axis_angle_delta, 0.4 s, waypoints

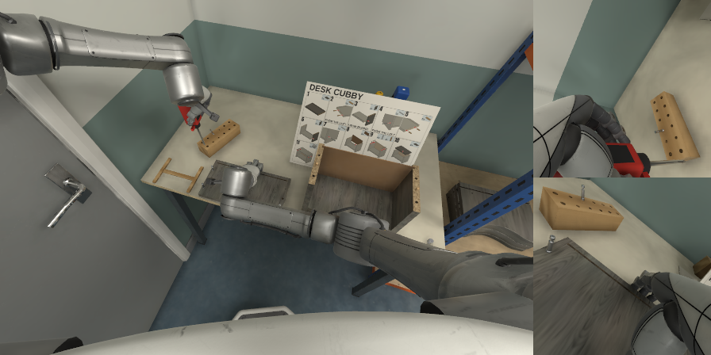R 601 23 806, -3 1 -100, 94 -35 -3, 104, tips 6 -37 116, 25 137 117, 6 137 118, -11 135 116. L 740 166 1033, 13 42 -90, -93 37 4, 36, tips 14 -23 134, 24 -76 136, 7 -75 135, -11 -73 131. Base. Head -5 56. Camera 129 -6 1574, 55 -5 -83, -9 -100 0

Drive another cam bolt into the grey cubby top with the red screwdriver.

right position: -3.7 2.5 -0.3; rotation: -0.09 -0.67 0.73 0.8; thumb: -0.3 0.7 0.4; index: 0.1 -0.2 0.1; middle: 0.0 -0.2 0.1; ring: -0.1 -0.2 0.1
left position: 8.5 0.7 0.3; rotation: -0.34 0.02 0.94 11.7; gripper: 2.0; thumb: 0.8 -5.0 -2.3; index: -0.2 3.2 -1.2; middle: -0.1 1.4 -0.5; ring: 0.0 0.8 -0.2
base: 0.0 0.0 0.0
